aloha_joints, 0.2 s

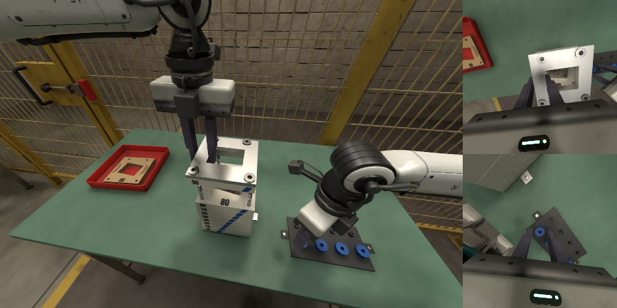R joints 91 53 -93 134 -91 88 -133, 318 -185 50, 0 0 -100, 57 -82 0, 40. L joints 123 23 -99 95 -60 92 -118, 415 70 233, 0 2 -100, -14 -99 -2, 30. Torso joints 344. Base. Head 1 41. Camera 155 1 472, 76 1 -65, 2 -100 0
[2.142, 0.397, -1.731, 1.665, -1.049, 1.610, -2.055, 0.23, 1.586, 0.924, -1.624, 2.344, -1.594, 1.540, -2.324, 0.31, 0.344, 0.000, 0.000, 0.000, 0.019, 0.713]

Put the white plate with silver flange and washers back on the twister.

[2.134, 0.393, -1.728, 1.671, -1.051, 1.592, -2.044, 0.12, 1.585, 0.925, -1.625, 2.345, -1.596, 1.539, -2.324, 0.31, 0.345, 0.000, 0.000, 0.000, 0.019, 0.713]
